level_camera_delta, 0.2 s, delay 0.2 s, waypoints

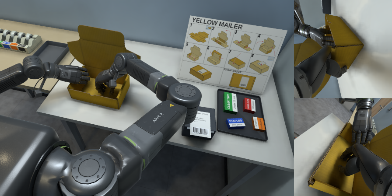R -167 694 602, 2 100 0, -97 2 26, 24, tips 15 28 124, 21 67 126, 4 66 126, -13 66 122, -28 68 109. L -295 679 669, 15 73 67, -97 -2 24, 19, tips 14 -35 122, 21 -70 125, 4 -67 124, -12 -65 122, -28 -68 109. Base. Camera 712, 2 77 64, 100 -3 0

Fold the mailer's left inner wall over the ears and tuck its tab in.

R502506498499500499502t500500501i500505501m500500499r500501500l500500500 L494501503501500497481t504481493i499519495m500507498r500500500l500500500 B500500500
